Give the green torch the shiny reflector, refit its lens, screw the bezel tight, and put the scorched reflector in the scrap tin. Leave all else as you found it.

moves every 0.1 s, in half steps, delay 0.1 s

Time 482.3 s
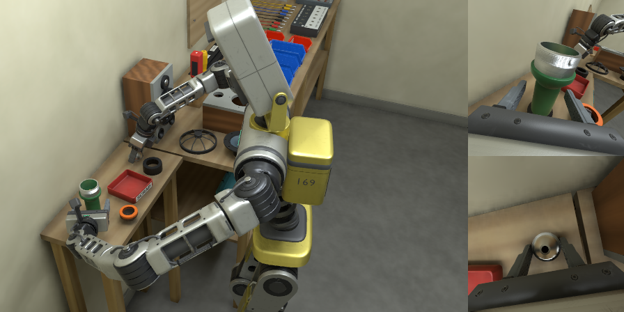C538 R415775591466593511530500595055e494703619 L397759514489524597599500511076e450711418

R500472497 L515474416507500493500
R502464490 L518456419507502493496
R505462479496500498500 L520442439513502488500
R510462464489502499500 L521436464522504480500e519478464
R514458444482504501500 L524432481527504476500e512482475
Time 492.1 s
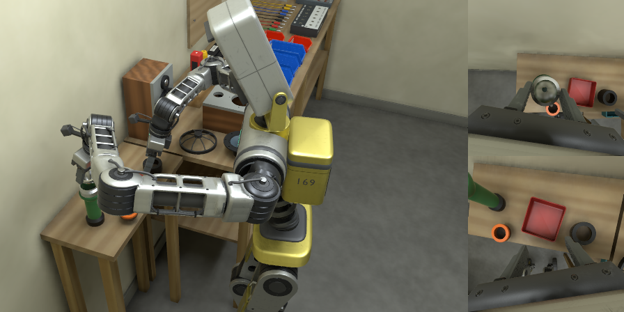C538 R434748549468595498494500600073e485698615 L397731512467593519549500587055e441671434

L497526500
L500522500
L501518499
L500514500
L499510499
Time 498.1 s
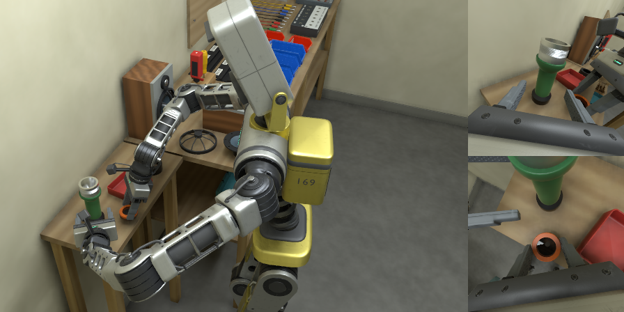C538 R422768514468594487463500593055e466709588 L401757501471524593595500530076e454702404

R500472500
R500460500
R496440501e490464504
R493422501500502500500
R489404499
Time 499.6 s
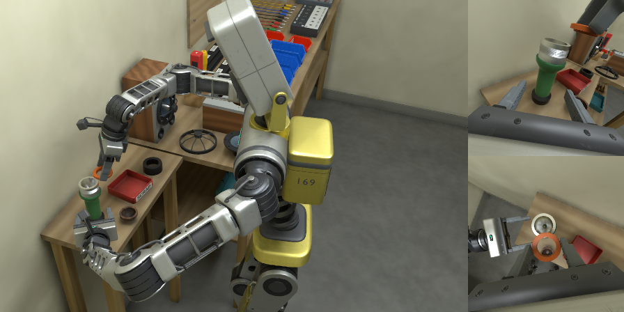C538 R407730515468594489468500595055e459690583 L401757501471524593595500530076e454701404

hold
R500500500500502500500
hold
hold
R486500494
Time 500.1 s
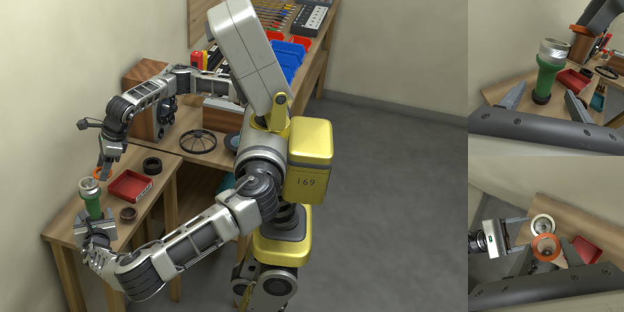C538 R407730515467594489469500595055e459690583 L401757501471524593595500530076e454701404

R471500489
R460500485
R458502487
R468510489
R480516493
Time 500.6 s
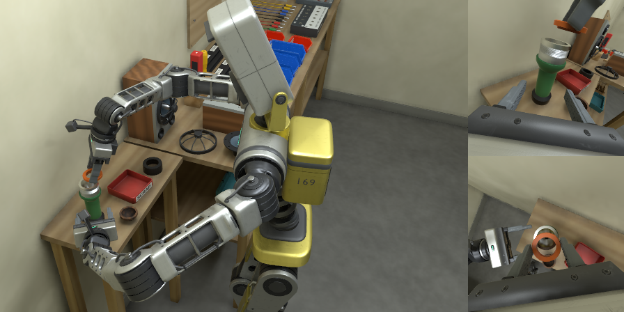C538 R399730512468594489468500595055e457689577 L401757501471524593595500530076e454701404

R490518498
R497518500
R500514500
R500510500
R500508500
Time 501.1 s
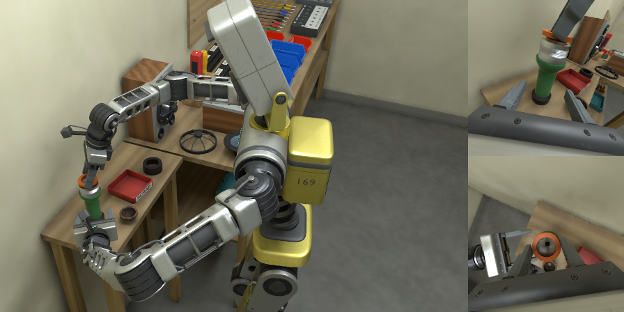C538 R397735511467594489468500595055e456691575 L401757501471524593595500530076e454701404

R500508500
hold
R500502500500500500513
hold
hold
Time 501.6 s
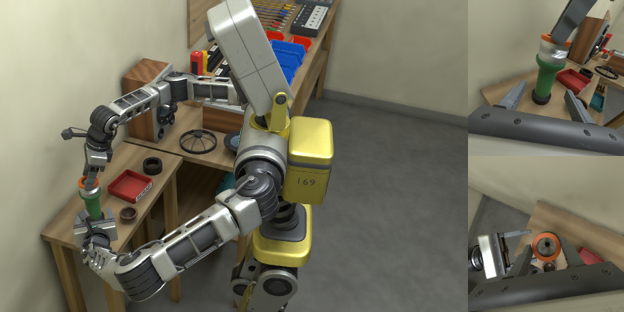C538 R397736511467594489468500595063e457692575 L401757501471524593595500530076e454701404

hold
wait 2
R500488500
R501474501500500500514
R507464510500496500500
R514462525501492499500
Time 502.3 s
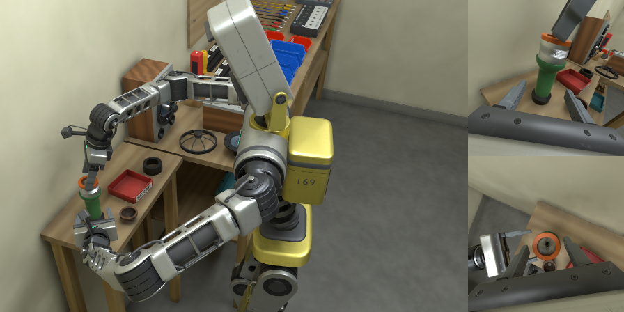C538 R397733511467594489468500595070e456691576 L401757501471524593595500530076e454701404

R526474546504482496500
R537490564507472496500
R545500576509466495500
R549504580509464492500
R547510581509464492500
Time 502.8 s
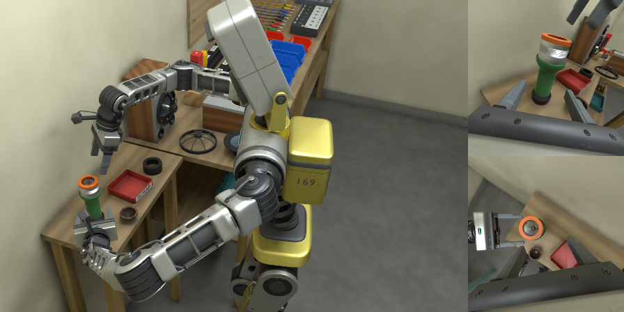C538 R404728525472595488451497587082e462688589 L401757501471524593595500530076e454701404

R547518581510464493500
R546530577510464493500
R543540574509462492500
R539550570509462492500
R538556565510464493500
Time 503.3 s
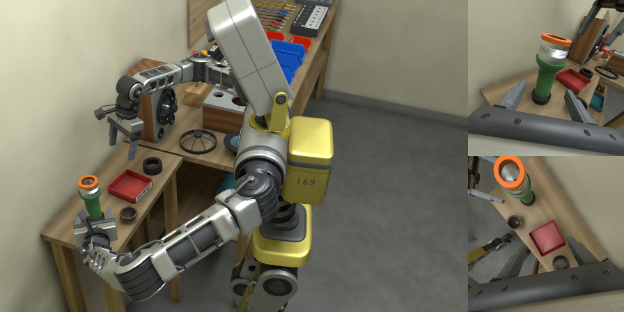C538 R417734546483598488424494564082e474691606 L401757501471524593595500530076e454701404

R537562561510464493500
R534564561509464492500
R534566561509464492500
R534564561509464495500
R533560557509464495500
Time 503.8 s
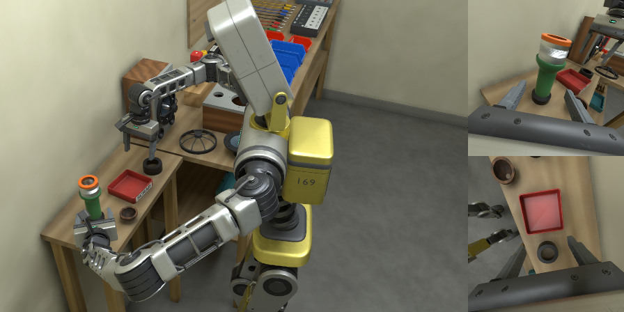C538 R427751563493599493406496535082e485695615 L401757501471524593595500530076e454701404

R529554549510464493500
R521540538510466493500
R512524522507462496500
R507510510506436497500
R503502503501406499500e493488498
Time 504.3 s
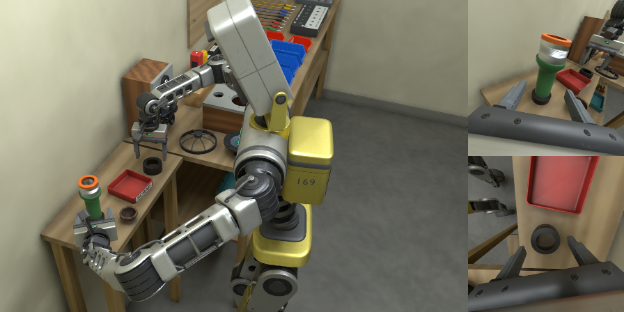C538 R433763575499600499400499501082e491698618 L401757501471524593595500530076e454701404

R500498500500390500500
R499498501500396500500
R500500500500434500500
R499500499500476500500
R500500500500496500500
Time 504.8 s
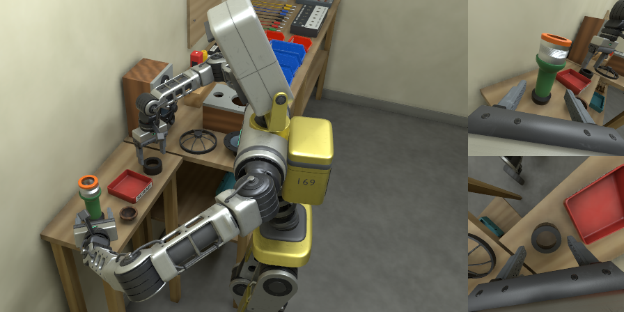C538 R434763575500600500431500427082e490696618 L401757501471524593595500530076e454702404

R500500500
hold
hold
R500516500
R501534501
R501540501
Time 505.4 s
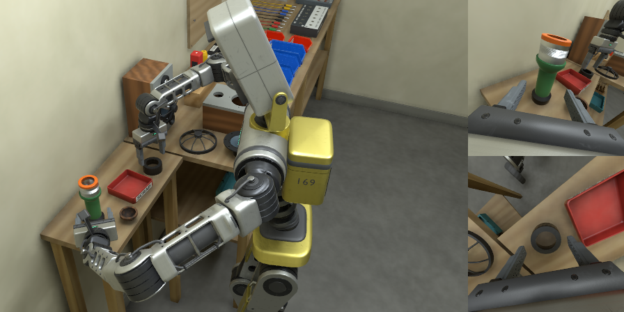C538 R433765575500600500433500426082e490696618 L401757501471524593595500530076e454701404

R500536500
R499528499
R500520500
R500510500
R500504500
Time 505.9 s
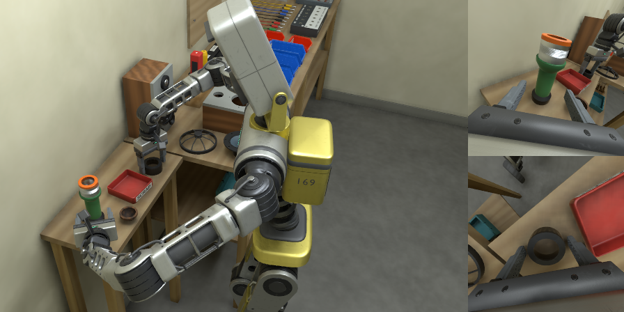C538 R434773575500600500433500426082e489700617 L401757501471524593595500530076e454702404

hold
R500500500500500500460
R500498500500500500460
R500498500500500500460
R500500500500500500490
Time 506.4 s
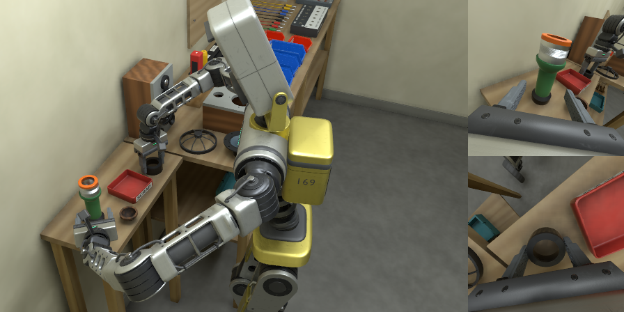C538 R434774575500600500433500426067e489700617 L401757501471524593595500530076e454702404

R500500500500500500490
R500500500500500500490
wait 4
R500496500500494500500
R500494500500488500500
R500488500500482500500
R500484500500478500500
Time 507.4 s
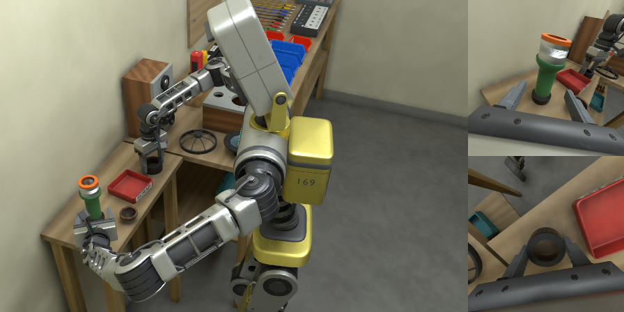C538 R434773575500600500437500422067e489700617 L401757501471524593595500530076e454702404

R497472497500472500500
R493460490500470500500
R483446469500468500500
R471438448500468500500
R461434433500468500500
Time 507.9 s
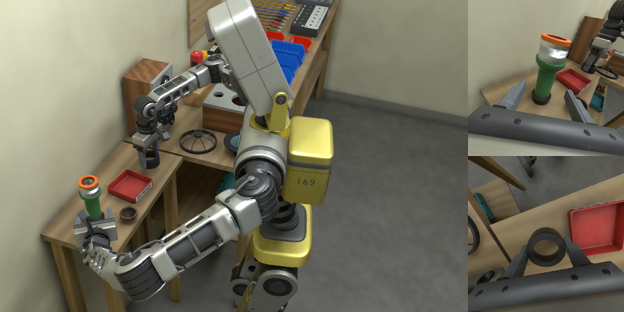C538 R431762571500600500461500408067e488697617 L401756501471524593595500530076e454702404

R458432427500470500500
R458432424500470500500
R457430423500468500500
R455430424500468500500
R455432424500468500500
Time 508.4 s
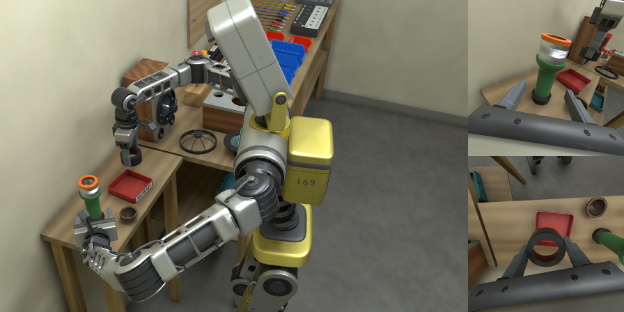C538 R420744551500600500489500401067e472691604 L401757501471524593595500530076e454702404

R455434422500470500500
R454436420499470501500
R452448414499468501500
R449466411500468503500
R447490410501468501500
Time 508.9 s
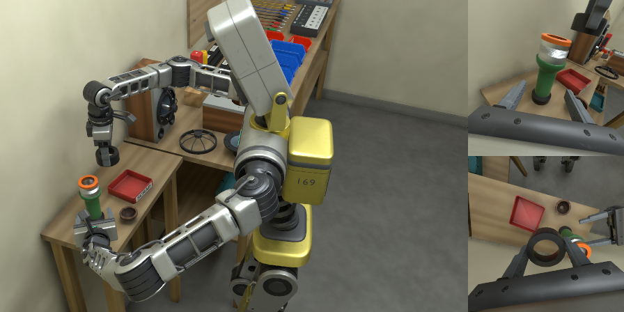C538 R407728529501600500519499402067e458682583 L401757501471524593595500530076e454702404

R450508416501470501500
R463516436500470503500
R476514462500474503500
R489510485499484501500
R496504496
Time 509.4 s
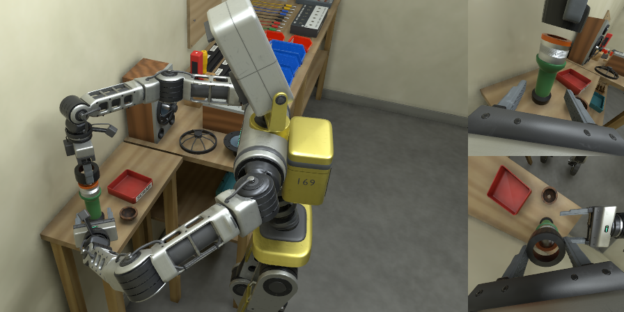C538 R398729512500600500544500410067e453681558 L401757501471524593595500530076e454702404

R499500501500500500500
hold
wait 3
R500504500
R500508500 L500500503
R500510500 L495504515
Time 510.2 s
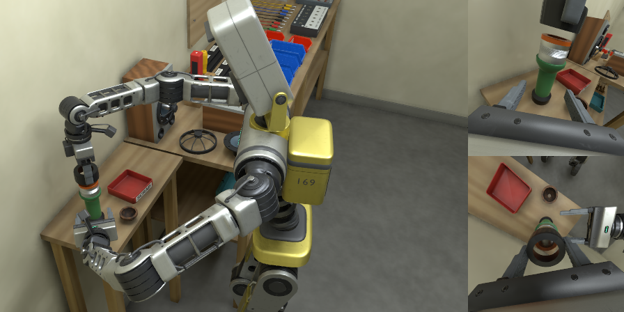C538 R397729512500600500545500411067e453681557 L401757501471524593595500530076e454702404

R500512500 L490508528
R500516500 L487510542
R500520500 L484512550
R500524500 L487512545
R500528500 L489508532
